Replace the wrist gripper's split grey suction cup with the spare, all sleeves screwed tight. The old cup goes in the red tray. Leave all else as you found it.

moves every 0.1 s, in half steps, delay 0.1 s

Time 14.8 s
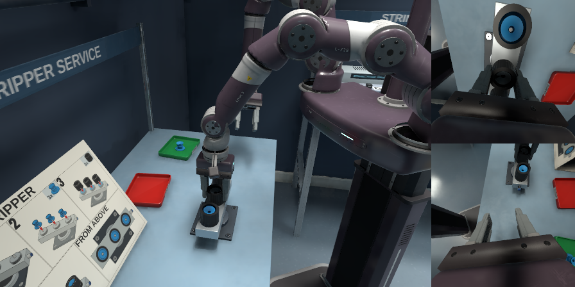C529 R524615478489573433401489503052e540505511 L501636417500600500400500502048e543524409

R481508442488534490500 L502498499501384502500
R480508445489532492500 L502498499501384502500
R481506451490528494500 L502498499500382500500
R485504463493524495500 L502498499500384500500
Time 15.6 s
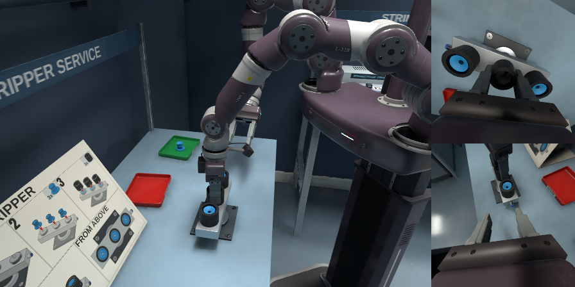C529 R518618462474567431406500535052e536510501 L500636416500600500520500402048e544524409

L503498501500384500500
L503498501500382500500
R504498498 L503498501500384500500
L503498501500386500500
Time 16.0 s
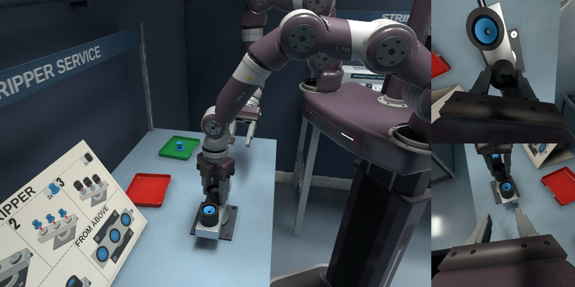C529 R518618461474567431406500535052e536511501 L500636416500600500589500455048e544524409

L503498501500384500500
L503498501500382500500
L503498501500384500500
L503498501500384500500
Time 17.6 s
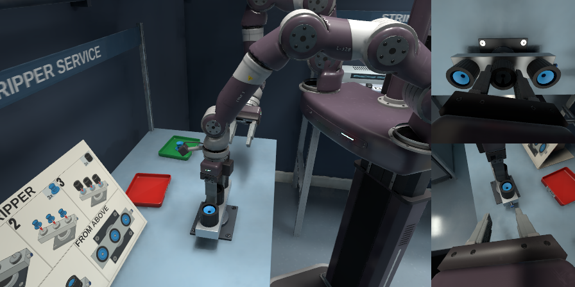C529 R518618461474567431406500535052e536510501 L501636416500600500539500592048e544524409

hold
L500498500500508500510
L500498500500550500500
L503498501500596500500
L504498500500614500500
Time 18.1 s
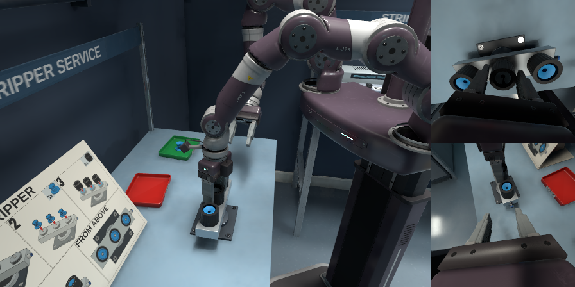C529 R518618462474567431406500535052e536510501 L500636417500600500562500578058e544524409

L504498498500616500500
L503498496500614500500
L502498499500616500500
L502498499500616500500
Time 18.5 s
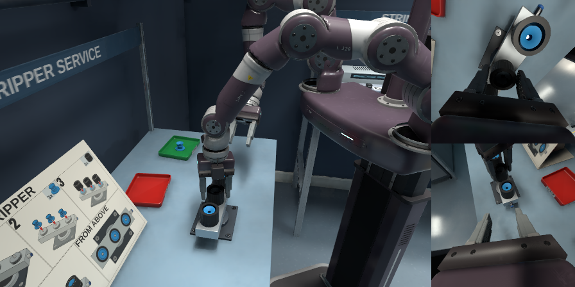C529 R518618461474567431406500535052e536510501 L500636417500600500600500490058e544524409

L504498498500616500500
L504498498499616498500
L502498499499616498500
L502498499500616500500
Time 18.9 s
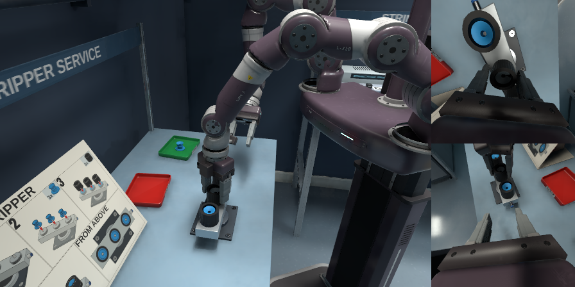C529 R518618461474567431406500535052e536510501 L500636417500600499555500417058e544524409

L504500498500618500500
L504500498500616500500
L502498499500616500500
L502498499500616500500
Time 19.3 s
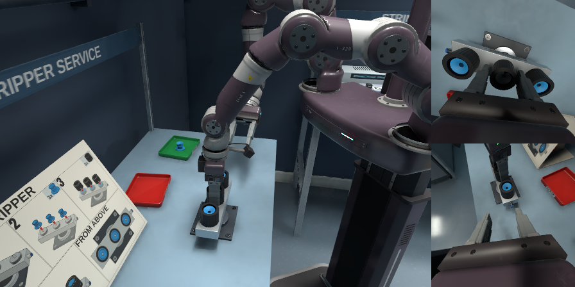C529 R518618461474567431406500535052e536510501 L500636417500600500469500405058e544524409

L504498498500616500500
L504498498500618500500
L502498499500616500500
L502498499500616500500
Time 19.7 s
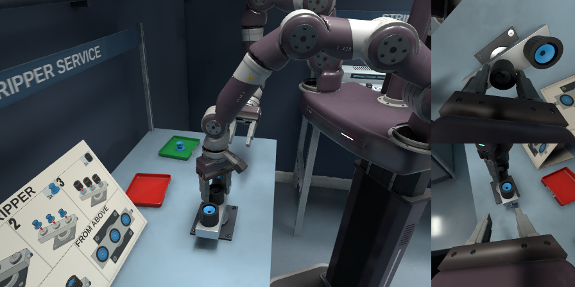C529 R518618461474567431406500535052e536510501 L500636417500600500406500465058e544525409

L502498499500616500500
L502498499500616500500
L504498498501618502500
L504498498501616502500
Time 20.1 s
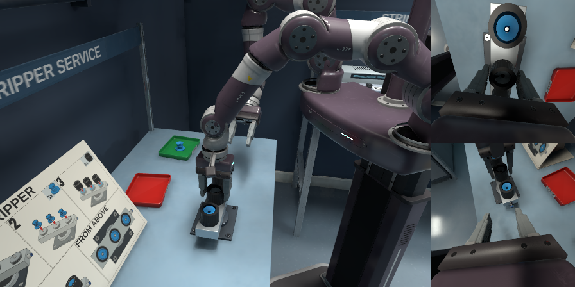C529 R518618461474567431406500535052e536510501 L500636417500600500414500551058e544525409

L502498499500598500460
L502498499500518500460
L502498499501430502460
L502498499500390500490
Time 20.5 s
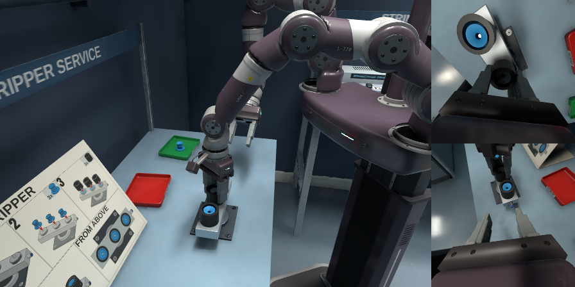C529 R518618461474567431406500535052e536510501 L501636416500600500423500564048e544525409

L502498499500382500490
L502498499498382501490
L502498499498382501500
L502498499500384500500
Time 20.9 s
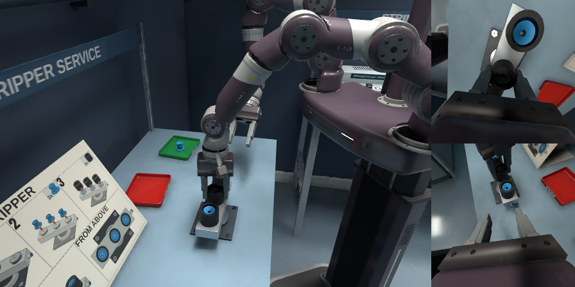C529 R518618461474567431406500535052e536510501 L501636416500600500401500490048e544525409

L502498499500384500500
L502498499500382500500
L502498499500384500500
L502498499500382500500
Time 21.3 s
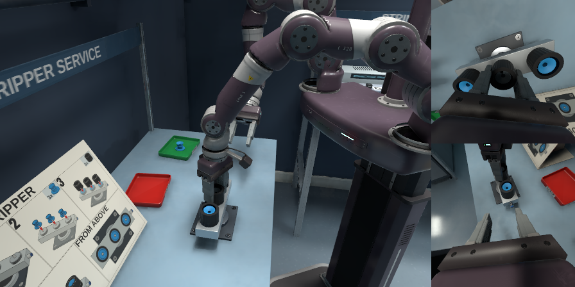C529 R518618461474567431406500535052e536510501 L500636416500600500454500411048e544525409

L502498499500382500500
L502498499500384500500
L502498499500384500500
L502498499500384500500
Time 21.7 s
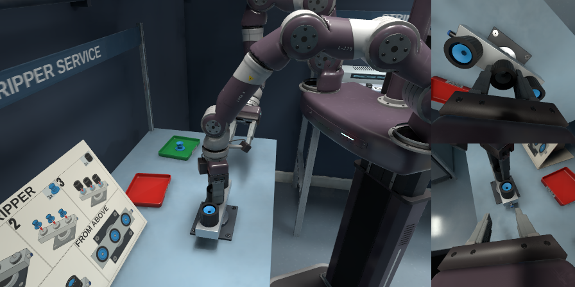C529 R518618461474567431406500535052e536510501 L500636416500600500531500405048e544525408

L502498499500384500500
L502498499500384500500
L502498499500384500500
L503498501500384500500
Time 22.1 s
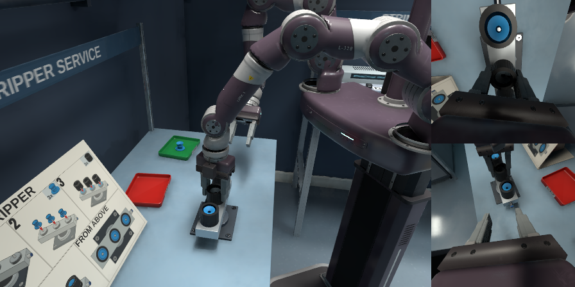C529 R518618461474567431406500535052e536510501 L500635416500600500597500475048e544525409

L503498501500382500500
L503498501500382500500
L503498501500384500500
L502498499500384500500
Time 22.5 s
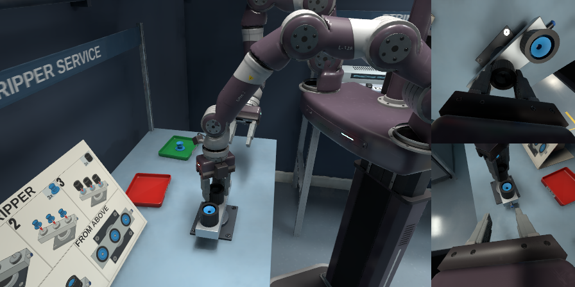C529 R518618461474567431406500535052e536510501 L501635416500600500580500560048e545525409

L502498499500392500500
L502498499500434500500
L502498499500476500500
hold
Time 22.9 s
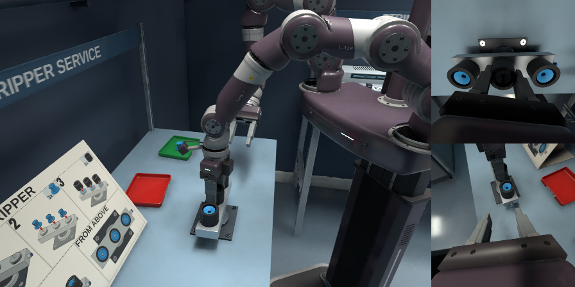C529 R518618461474567431406500535052e536510501 L501635416500600500539500592048e545525409

hold
L502498499500550500510
L502498499500600500500
L503498501500614500500
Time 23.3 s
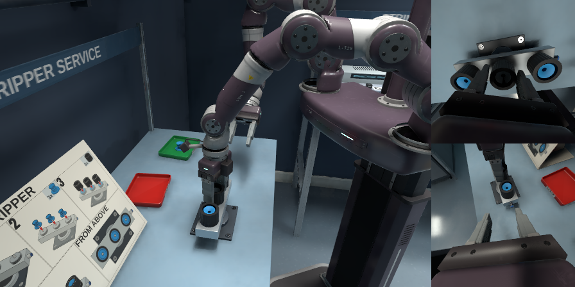C529 R518618461474567431406500535052e536510501 L500635416500600500562500579058e545525409

L504498500500616500500
L504498498502618499500
L504500498502616499500
L504500498500616500500
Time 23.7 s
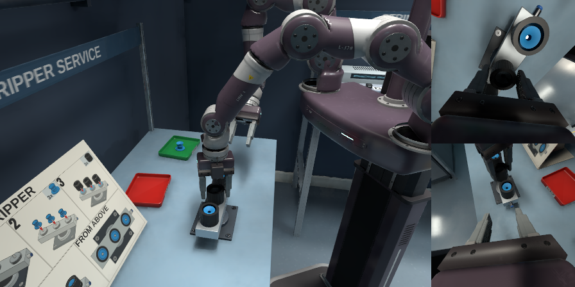C529 R518618461474567431406500535052e536510501 L500635417500600500600500501058e545524409

L502498499500616500500
L502498499500616500500
L504498498500616500500
L504498498500614500500
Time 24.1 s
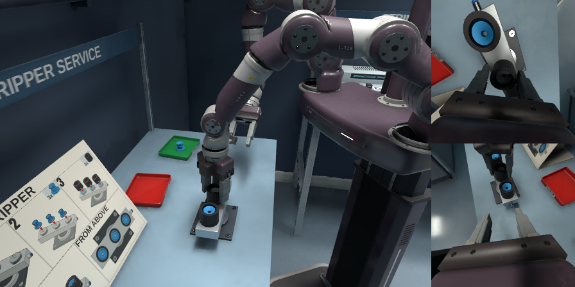C529 R518618461474567431406500535052e536510501 L500635417500600500554500416058e545525409

L502498499500614500500
L502498499500616500500
L504498498500616500500
L504498498500616500500
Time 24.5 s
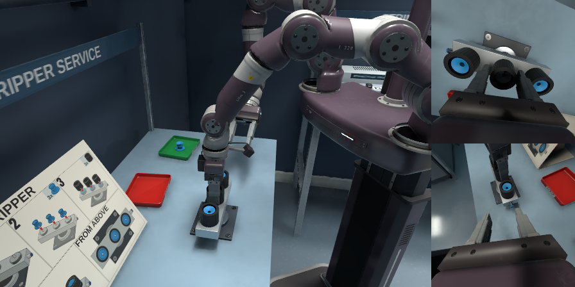C529 R518618461474567431406500535052e536510501 L500635417500600500469500405058e545525409

L502498499500616500500
L502498499500616500500
L502498499500616500500
L502498499500616500500
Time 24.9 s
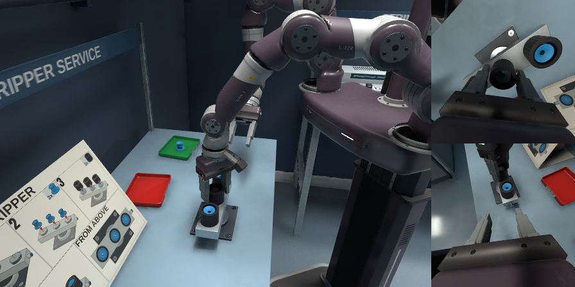C529 R518618461474567431406500535052e536510501 L500635417500600500407500465058e545525409

L504498498501616502500
L504498498501616502500
L502498499500602500460
L502498499500518500460
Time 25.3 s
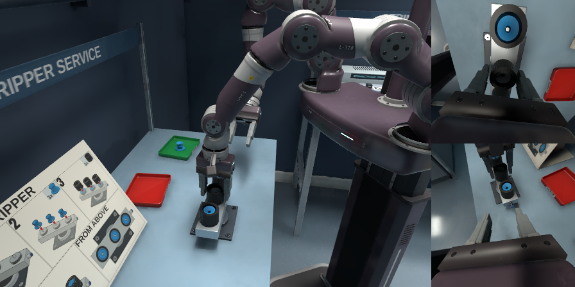C529 R518618461474567431406500535052e536510501 L500635417500600500412500547053e545525408

L502498499500428500460
L502498499500390500490
L502498499499382503490
L502498499498382501490
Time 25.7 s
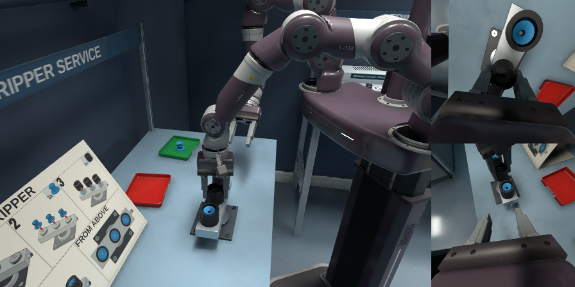C529 R518618461474567431406500535052e536510501 L500635416500600500402500480048e545525408

L502498499500382500500
L502498499500382500500
L502498499500384500500
L502498499500384500500
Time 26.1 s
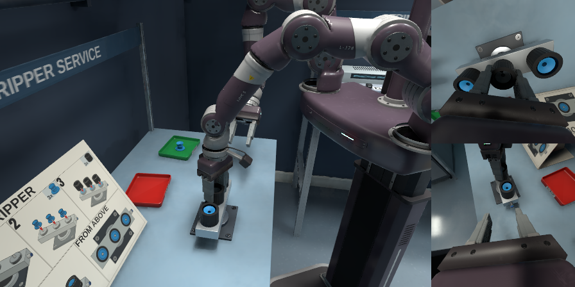C529 R518618461474567431406500535052e536510501 L500635416500600500455500411048e545525408

L502498499500384500500
L502498499500382500500
L502498499500384500500
L502498499500382500500
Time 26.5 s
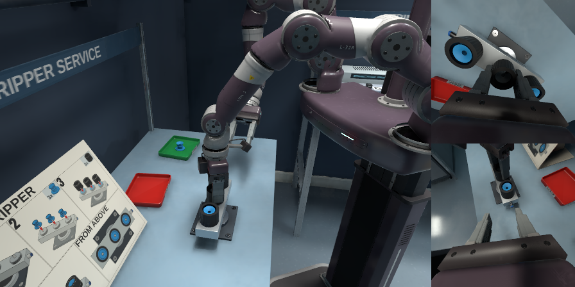C529 R518618461474567431406500535052e536510501 L500635416500600500542500409048e545525408

L503498501500384500500
L503498501500384500500
L503498501500384500500
L503498501500384500500
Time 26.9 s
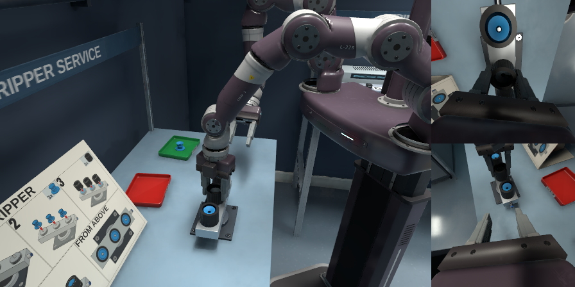C529 R518618461474567431406500535052e536510501 L500635416500600500597500475048e545525409

L502498499500384500500
L502498499500382500500
L502496499501382502500
L502494499501386502500
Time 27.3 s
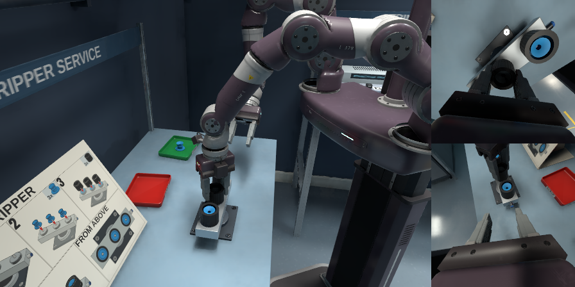C529 R518618461474567431406500535052e536510501 L500635416500600500580500560048e545525409

L502492499501392502500
L502494499500432500500
L504498500500478500500
hold
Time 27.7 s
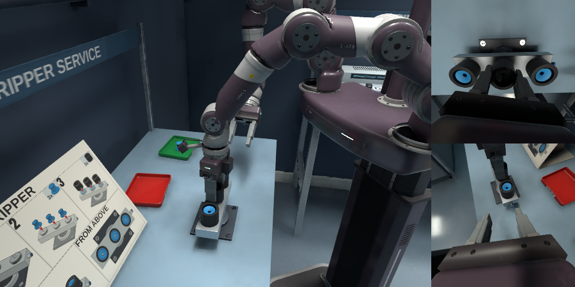C529 R518618462474567431406500535052e536510501 L500634417500600500539500592048e545524408

hold
L504488498
L502476499
L502466499
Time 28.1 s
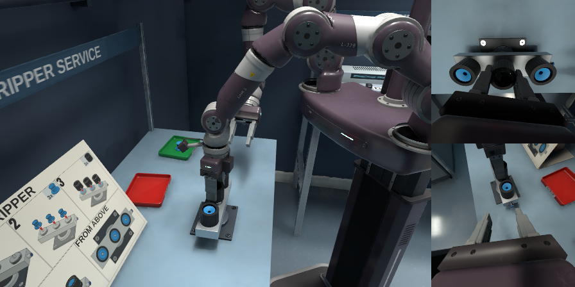C529 R518618461474567431406500535052e536510501 L500633417500600500539500592048e546523408

R502498495 L504458498
R495500478 L503452494
R487504455 L503448485500496500500
R477508426 L505460450500488500500
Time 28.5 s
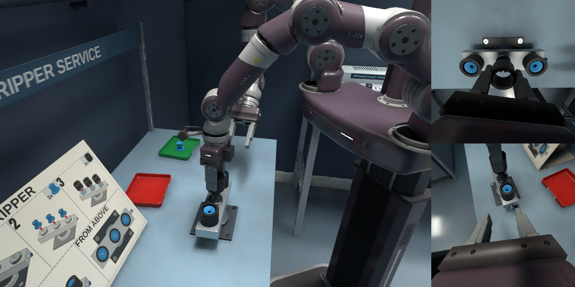C529 R517618458474567430406500535052e535511499 L500623416499600500539500592048e548517408

R468510406 L508476417499480498500
R465510396 L508490400501476497500
R465510401 L508498396500474500500
R469508412 L509500398498474501500
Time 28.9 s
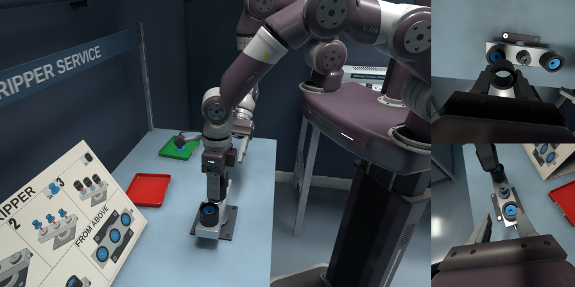C529 R508622435474567431406500535052e532514477 L501619395500600501521499598048e550512395

R476504429 L510498404497476499500
R483502448 L510498417497480499500
R490502464 L507500433498484501500
R493500479 L504500452498488501500
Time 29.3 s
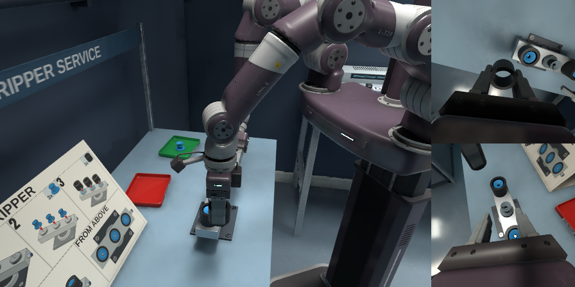C529 R503623422474567430406500535052e532517468 L503619377500600501506499600048e551512385

R497500490 L505500470500492500500
R501498497500500500500 L502498487
hold
L503498501
